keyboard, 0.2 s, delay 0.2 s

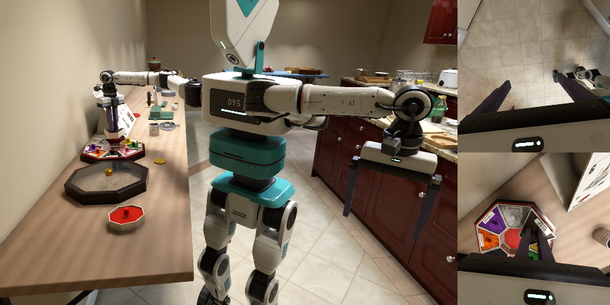R -580 478 1482, 0 100 0, 56 0 83, 18. L 345 366 547, 0 100 0, -84 0 55, 128. Base. Camera 587, 1 37 93, 100 -4 0

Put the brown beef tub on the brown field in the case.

R> f13 s1 x6
